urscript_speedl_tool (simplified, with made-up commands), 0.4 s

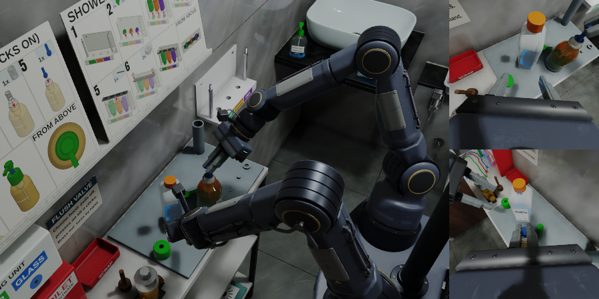R -31 914 854, -63 70 -33, -46 0 89, 9. L -99 955 699, -28 75 60, 91 -1 42, 65. Base. Camera 1098, 1 70 71, 100 -1 0

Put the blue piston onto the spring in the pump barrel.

right: speedl(in_tool([0.001, -0.001, -0.001, 0.00, 0.00, 0.00]), a=5)
right: rq_move(194)
left: speedl(in_tool([0.000, 0.000, 0.000, 0.00, -0.01, 0.00]), a=5)
left: rq_move(104)
set_base([0.000, 0.000, 0.000])
